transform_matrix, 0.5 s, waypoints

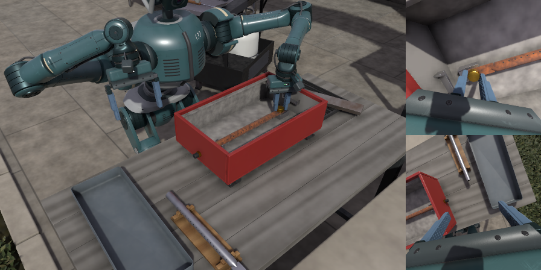R 337 -309 261, 30 -5 -95, -18 -98 -1, 110. L 408 211 83, -1 0 -100, -52 -86 1, 26. Base. Camera 1074 -653 799, -62 47 -62, 62 79 -2
right matrix: 0.936 -0.177 0.305 0.337 -0.171 -0.984 -0.047 -0.309 0.308 -0.008 -0.951 0.261; gripper: 0.110
left matrix: 0.857 -0.516 -0.010 0.408 -0.516 -0.857 0.000 0.211 -0.009 0.005 -1.000 0.083; gripper: 0.026
base: 0.000 0.000 0.000

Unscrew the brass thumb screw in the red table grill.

left matrix: 0.916 0.400 -0.007 0.409 0.400 -0.917 0.000 0.212 -0.007 -0.003 -1.000 0.083; gripper: 0.000
